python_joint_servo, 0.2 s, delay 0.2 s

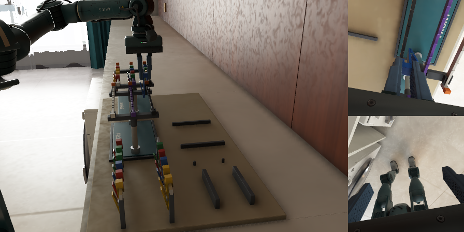R joints 112 39 -89 109 -69 98 -108, 395 -133 258, 0 0 -100, 0 -100 0, 110. L joints 70 121 -65 101 -77 94 -63, 199 606 202, 2 -2 -100, -72 -69 0, 14. Torso joints 491. Base. Camera 878 -189 481, -54 75 -37, 82 58 -2
right.servo_j([1.956, 0.682, -1.561, 1.909, -1.203, 1.705, -1.887])
right.gripper.move(0.110)
left.servo_j([1.217, 2.118, -1.143, 1.770, -1.345, 1.642, -1.106])
left.gripper.move(0.014)
torso.move(0.491)
base.move(0.000, 0.000, 0.000)

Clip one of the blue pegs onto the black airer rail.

left.servo_j([1.203, 2.120, -1.217, 1.797, -1.379, 1.564, -1.097])
left.gripper.move(0.000)
